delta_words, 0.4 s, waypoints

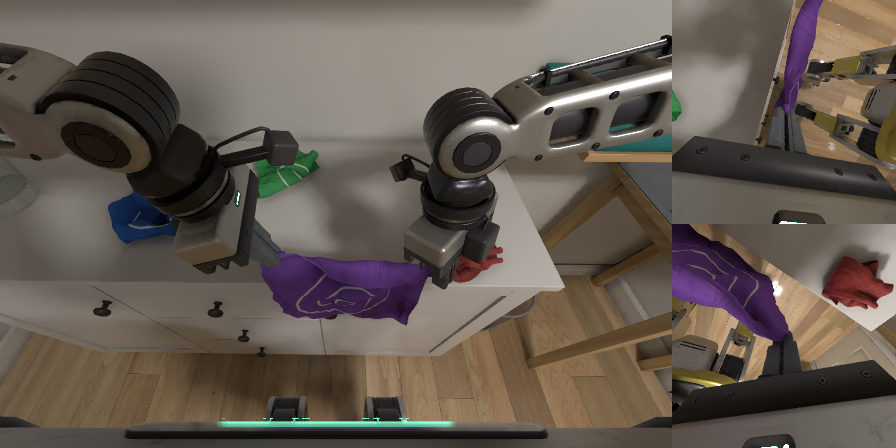R 147 350 163, 17 97 -19, 72 0 69, 2. L -84 309 174, 30 95 2, 7 0 -100, 2. Base. Head 0 54. Camera 1286, 0 81 58, 100 0 0

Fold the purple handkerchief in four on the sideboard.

R down 1 away 4 open 2 L down 1 away 4 ccw 1 open 1 E503497
